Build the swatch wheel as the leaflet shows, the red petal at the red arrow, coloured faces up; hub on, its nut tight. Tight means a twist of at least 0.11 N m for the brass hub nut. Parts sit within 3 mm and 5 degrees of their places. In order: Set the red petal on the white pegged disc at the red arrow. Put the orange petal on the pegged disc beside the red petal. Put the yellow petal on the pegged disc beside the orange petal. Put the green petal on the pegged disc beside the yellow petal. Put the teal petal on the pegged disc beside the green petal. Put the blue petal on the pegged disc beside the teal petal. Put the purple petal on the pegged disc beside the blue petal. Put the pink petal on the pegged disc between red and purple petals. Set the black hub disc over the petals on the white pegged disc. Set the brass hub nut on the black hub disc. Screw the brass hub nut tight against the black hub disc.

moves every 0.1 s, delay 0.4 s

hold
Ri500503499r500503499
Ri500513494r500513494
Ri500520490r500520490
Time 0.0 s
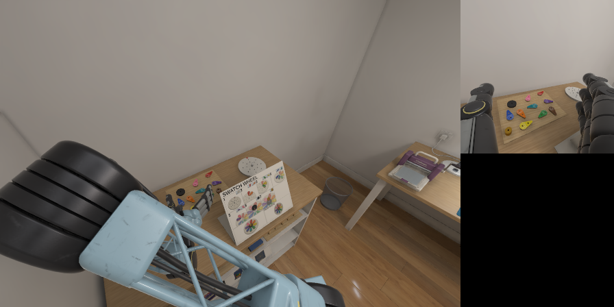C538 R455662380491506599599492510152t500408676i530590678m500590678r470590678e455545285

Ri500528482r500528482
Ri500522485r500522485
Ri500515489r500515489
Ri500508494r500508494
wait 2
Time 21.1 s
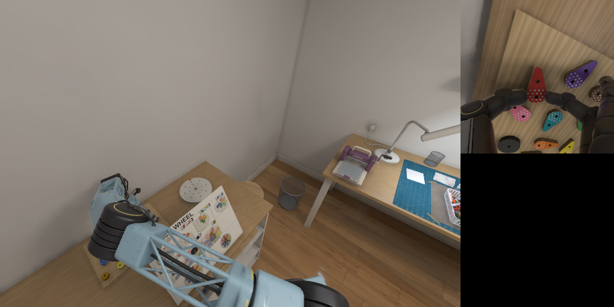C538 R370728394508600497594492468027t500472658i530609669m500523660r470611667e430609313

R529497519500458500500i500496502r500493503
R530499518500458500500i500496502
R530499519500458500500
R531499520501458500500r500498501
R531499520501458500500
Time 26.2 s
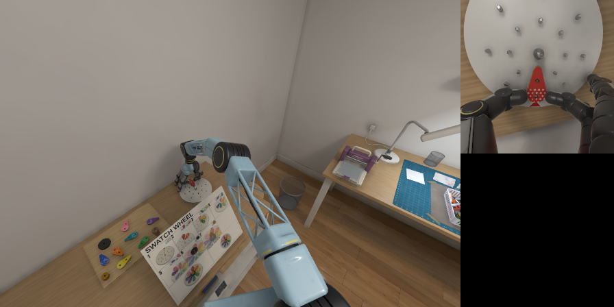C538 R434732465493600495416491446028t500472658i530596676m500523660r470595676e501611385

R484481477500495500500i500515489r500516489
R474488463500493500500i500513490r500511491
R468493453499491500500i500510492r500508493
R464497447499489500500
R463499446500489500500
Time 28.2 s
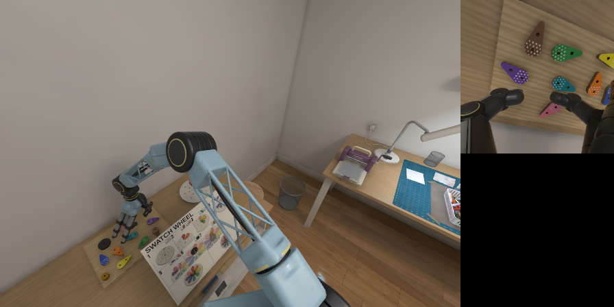C538 R378721382497600492460491409042t500466658i530624657m500531661r470624657e467584356

R478506468500494501500
R488511482500496500500
R495515492
R499513498
R500508500
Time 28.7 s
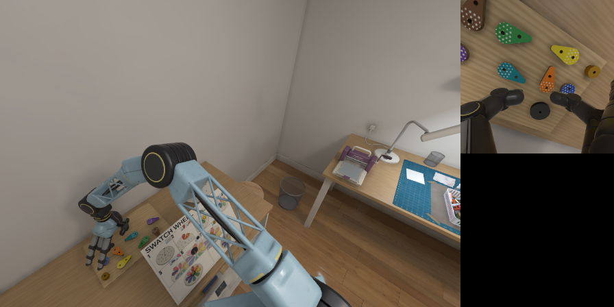C538 R362722359498600492475492404042t500466658i530624657m500531661r470624657e457586347

hold
hold
hold
hold
hold
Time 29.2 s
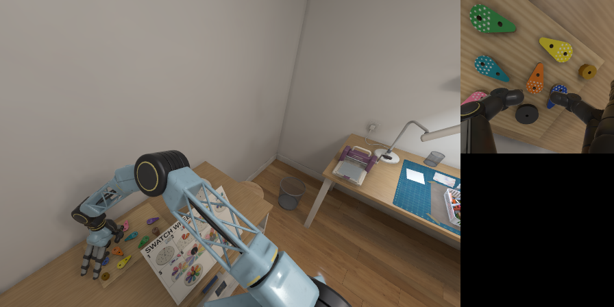C538 R359728353499600492478492403042t500466658i530624657m500531661r470624657e453591345

R501506502499511501500
R502512503499520501500
R502516502499517501500
R500514500500507500500
R500511499
R500507500
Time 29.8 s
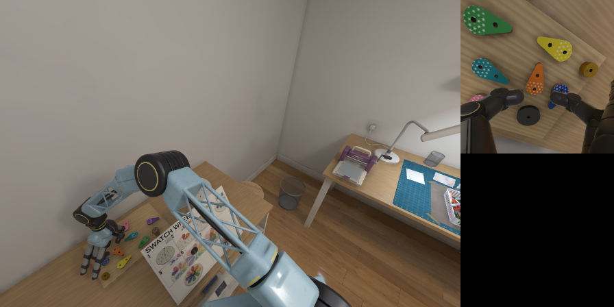C538 R359729354497600491469491405042t500466658i530624657m500531661r470624657e453591345

hold
hold
hold
R501500500
R501495500
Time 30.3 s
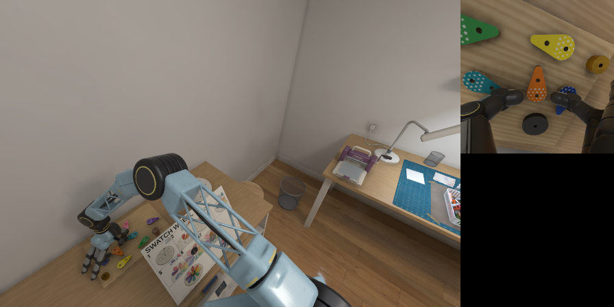C538 R359734354496600492459492409042t500466658i530624657m500531661r470624657e451594344

R500489500
R500484501
R500484500
R501487500
R501492499
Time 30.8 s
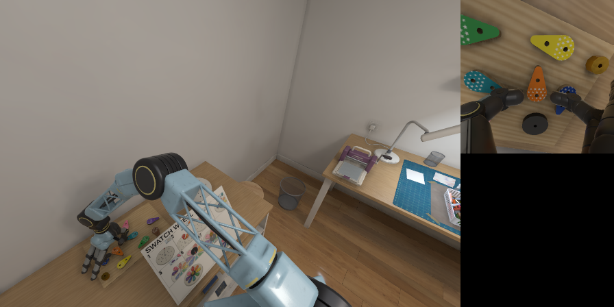C538 R359733354496600492460491409042t500466658i530624657m500531661r470624657e452592344

hold
hold
hold
R499507500504500498500
R499515500508501496500
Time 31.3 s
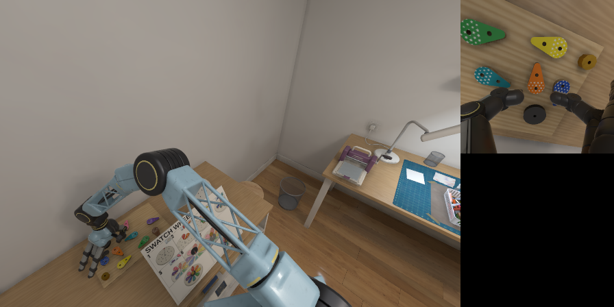C538 R359727354496600492460491409042t500466658i530624657m500531661r470624657e454589344

R499518499507501497500
R500515500
R502511502501500500500
R500508500
R499504499
Rm500501500
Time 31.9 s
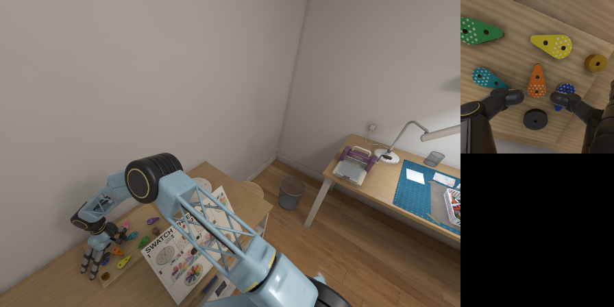C538 R359733355500600499458499409042t500466658i530624657m500531661r470624657e449591340

hold
Rm500502501
hold
Rt500505500m500498501
Rt500508500m500494501
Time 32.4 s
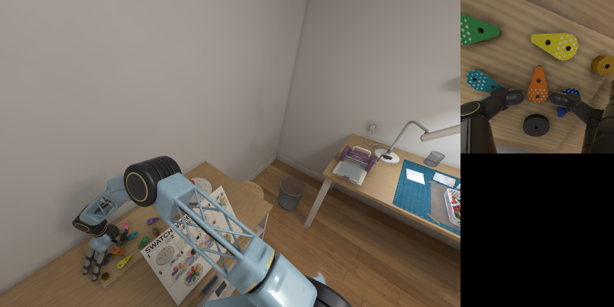C538 R359735354499600499459499409041t500466658i530624657m500530660r470624657e448593339

Rt500506500m500491501
Rt500504500m500495500
Rt500503500m500495500
Rt500499499m500499499
Rt500500499i500497503m500496498r500497503
Rt500501499i500493506m500495498r500494505
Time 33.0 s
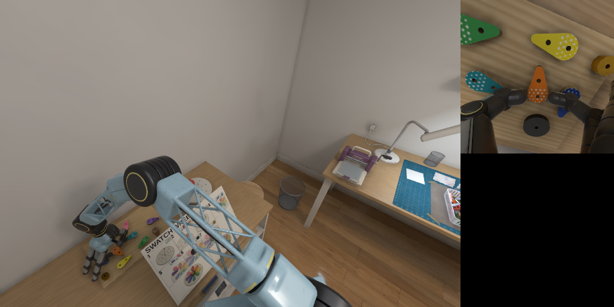C538 R359735355500600500459499409032t500471658i530624657m500526660r470624657e448593339

R500499500t500503499i500493506m500494498r500493506
R500495500i500492506m500495499r500492506
R501489501i500493505r500492506
R502482502t500504499i500493505m500495499r500492506
R507476508500503500500t500505499i500492505m500494498r500492505
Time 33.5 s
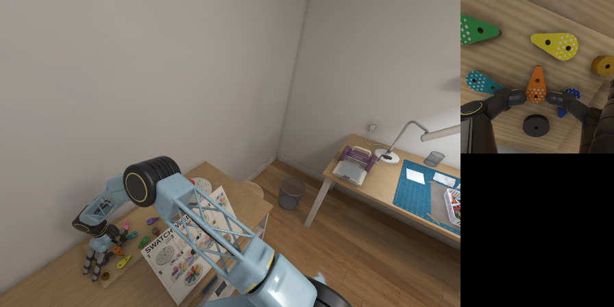C538 R359735354500600500459500409029t500471657i530622659m500523660r470622659e448593339

R514474517500506500500t500506498i500492505m500492497r500492505
R523477530499510500500i500492505m500491496r500492505
R533484541499514500500i500492505r500492505
R539491548498517500500i500492505r500492504
R541495552499518500500
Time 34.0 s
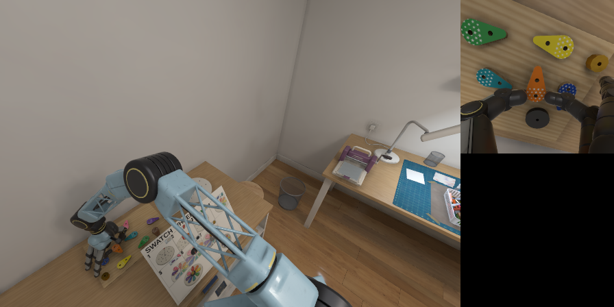C538 R361727356499600500456500410027t500472658i530609668m500522660r470609669e452585340

R541498553499518501500
R541500553499518501500r500496501
R542500553499518500500
R542500553499518500500
R542500553499518501500
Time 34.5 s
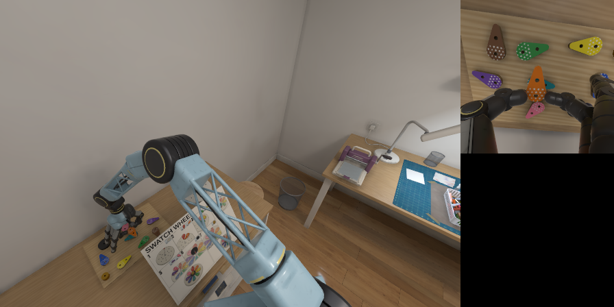C538 R378721379498600499434498425027t500472658i530599675m500522660r470598675e465578351

R543500553499518501500
R543500554500519501500
R541500553500518501500
R541500553500518501500
R542500553500518501500
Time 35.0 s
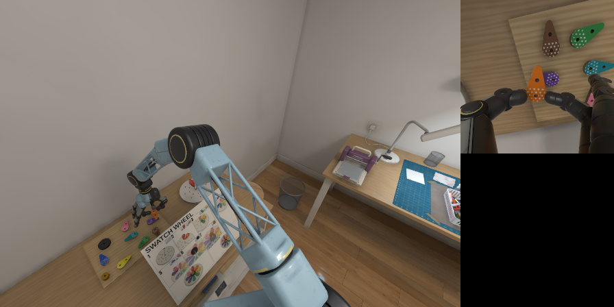C538 R399721406496600498414496449027t500472658i530598675m500522660r470594676e479578362

R543500553500519501500
R542500552500519501500
R542500553500518501500
R542500553500518501500
R540501550501517501500
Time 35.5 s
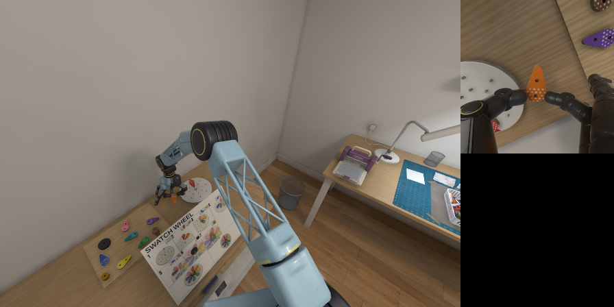C538 R418722430494600499403494476027t500472658i530598675m500522660r470594676e489580370

R536503545501515501500
R528504535501512501500
R519504524500509500500
R509502513501505500500
hold
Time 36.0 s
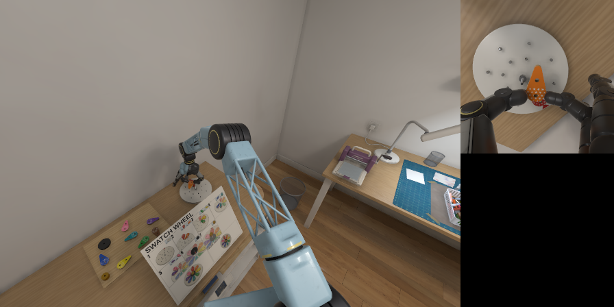C538 R440722459492600501401492511027t500472658i530598675m500522660r470594676e501590380

hold
hold
hold
R500505500500499500500
R500510500500498500500
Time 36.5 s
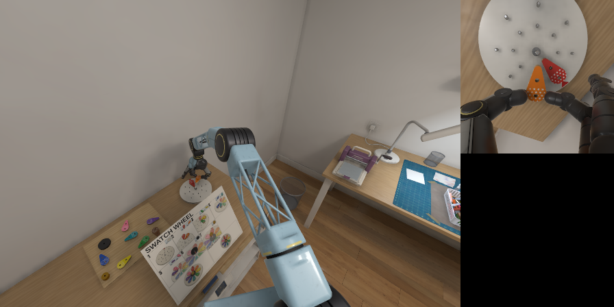C538 R447723468492600502403491522027t500472658i530598675m500522660r470594676e504594382

R500514500
R500513501
R501511500
R501509500
R500506500
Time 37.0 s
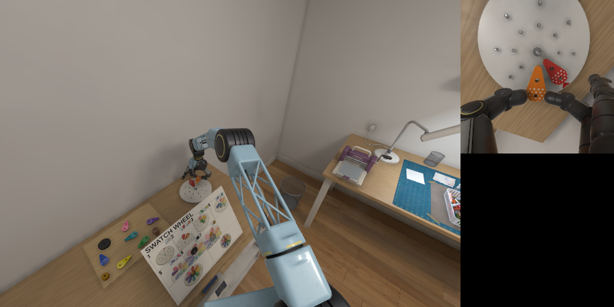C538 R447726468492600502402491520027t500472658i530598675m500522660r470594676e503596382

R500506500
R500506500
R500506500
hold
hold
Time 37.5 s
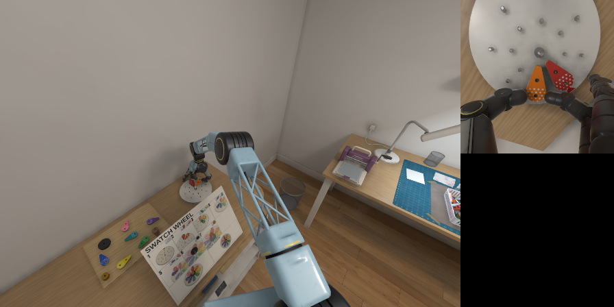C538 R447731468492600502402491520027t500472658i530598675m500522660r470594676e503599383

Rt500503499m500495498
R500501499t500500501m500499500
R500500499t500499500m500501500
R500499500
R500496500t500498500m500502500
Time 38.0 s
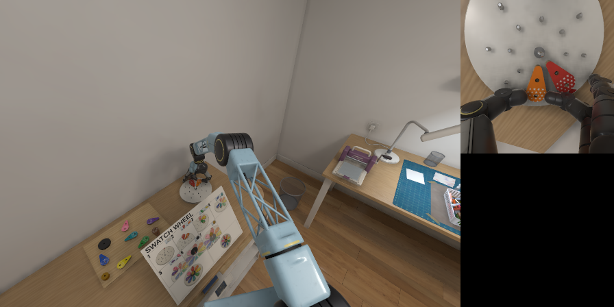C538 R447732468492600502402491520027t500472658i530598675m500522661r470594676e503600384

R500492500t500498500i500502499m500502500r500502499
R500486498500499500500t500495500i500514492m500507500r500516492
R498481495500497500500t500494500i500520487m500508499r500518490
R493479487500492500500t500496500i500518487r500522487
R486481475499485500500i500513489r500516489
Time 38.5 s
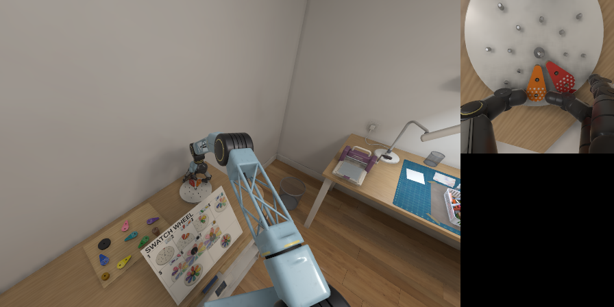C538 R447731468492600502402491520030t500471658i530598675m500524661r470594676e503599383

R477488462499477500500i500509493r500512491
R472494451500471500500i500506495
R468498445500467500500r500504497
R467498443500466500500t500501500i500501499
R466499442499466500500
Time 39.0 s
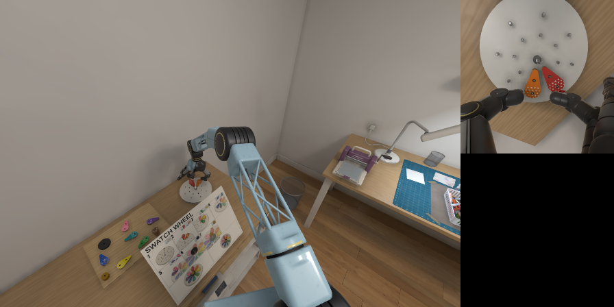C538 R443722461491600501401491505042t500466658i530620661m500531660r470619661e503588380

R467500442499466500500
R467500442499465500500
R467500442500465500500
R466499442500466500500
R466499442500466500500
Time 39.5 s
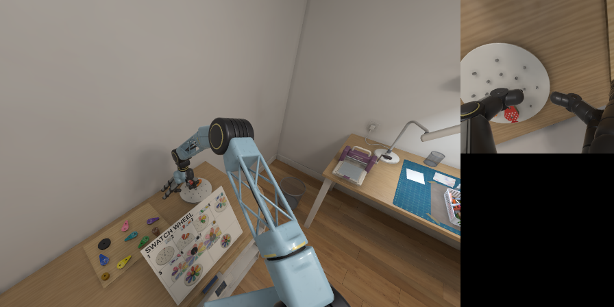C538 R429722436492600497411491455043t500466658i530624657m500532660r470625657e500581375

R466500442499466500500
R467500442499466500500
R468500442500466500500
R467500442500465500500
R466500442500465500500
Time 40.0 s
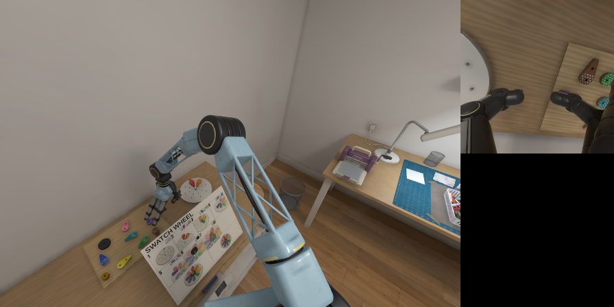C538 R412721406496600493454492412042t500466658i530624657m500532660r470625657e492577370

R467500442500466500500
R467499442500466500500
R467499442500466500500
R467500443500467500500
R469501446500468500500
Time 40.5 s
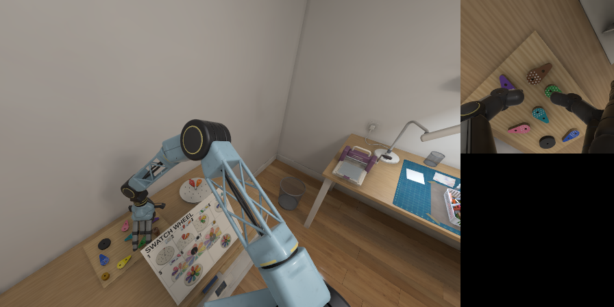C538 R395722377501600492514492401042t500466658i530624657m500532660r470625657e481578364

R475502455500474500500
R482506467500481500500
R489511481500489500500
R495514491500494500500
R499513497
